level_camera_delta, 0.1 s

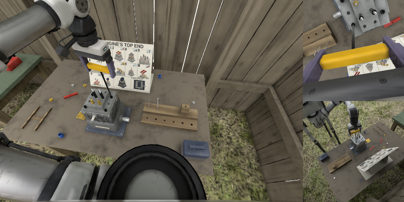R -196 344 392, 1 100 0, -94 1 35, 99. Base. Head 0 54. Camera 693, 0 81 59, 100 0 0

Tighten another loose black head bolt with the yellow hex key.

R500508500500509500490 B500500500
